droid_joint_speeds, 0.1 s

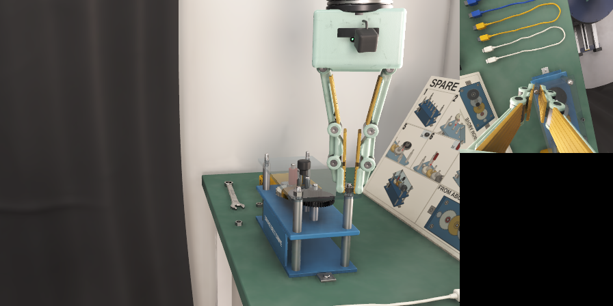R joints 54 42 99 0 39 151, 507 -648 154, 0 -1 -100, 41 91 -1, 12. Torso joints 202. Base. Camera -143 -348 370, 95 -17 -25, -18 -98 0

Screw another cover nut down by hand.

[0.01, -0.02, 0.03, 0.04, -0.05, 0.89, 0.87, 0.000, 0.000, 0.000, 0.00]
